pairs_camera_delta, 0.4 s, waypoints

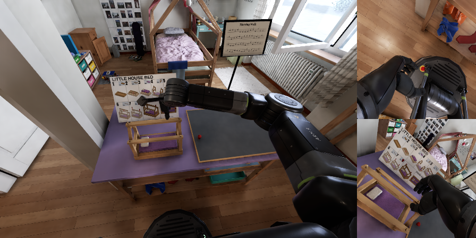R -61 -27 592, -5 64 77, -29 -75 60, 36, tips 12 21 124, 21 72 125, 4 72 125, -12 74 121, -28 75 109. L -267 669 643, 76 42 50, 62 -24 -75, 60, tips 15 -9 124, 21 -84 126, 4 -84 125, -12 -85 122, -28 -87 109. Base. Head -8 46. Camera 1437, 0 -69 -73

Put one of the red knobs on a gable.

R: position x=+136 y=-16 z=+21 rotation rx=+10.8 ry=+8.9 rz=-22.6 grip=+1 thumb thumb_x=+0 thumb_y=+0 thumb_z=+0 index index_x=+0 index_y=+0 index_z=+0 middle middle_x=+0 middle_y=+0 middle_z=+0 ring ring_x=+0 ring_y=+1 ring_z=+0 little little_x=+0 little_y=+0 little_z=+0 | L: position x=+0 y=+0 z=+0 rotation rx=+0.0 ry=+0.0 rz=+0.0 grip=+1 thumb thumb_x=+0 thumb_y=+0 thumb_z=+0 index index_x=+0 index_y=+0 index_z=+0 middle middle_x=+0 middle_y=+0 middle_z=+0 ring ring_x=+0 ring_y=+0 ring_z=+0 | base forward=+0 left=+0 turn_left=+0.0
